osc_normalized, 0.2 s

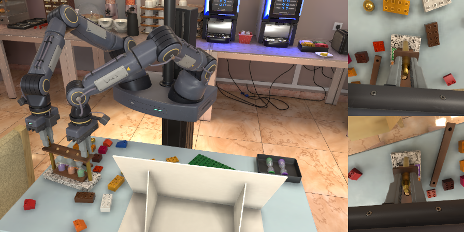R 595 -161 147, 0 0 -100, -99 -12 0, 14. L 576 3 148, 0 0 -100, 99 12 0, 14. Base. Camera 1158 632 742, -78 -39 -48, -46 89 3

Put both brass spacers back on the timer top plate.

[-0.005, -0.003, -0.002, -0.010, -0.007, 0.001, 0.46, -0.004, -0.002, -0.001, 0.000, 0.000, 0.000, 0.46, 0.000, 0.000, 0.000]
